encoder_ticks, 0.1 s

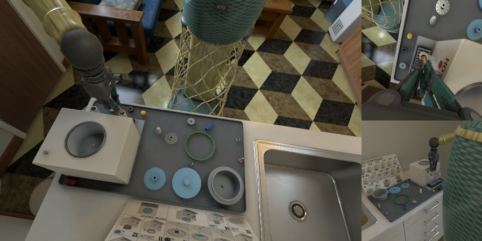R joints 115 57 56 117 96 72 -41, 650 -287 185, 0 0 -100, 99 11 0, 4. Torso joints 812. Base. Camera 919 -3 708, -46 -6 -88, -24 97 6
3352,2700,2681,3382,3139,2870,1579,4,812,0,0,2048

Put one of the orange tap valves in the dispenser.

3345,2699,2677,3381,3132,2862,1580,0,812,0,0,2048
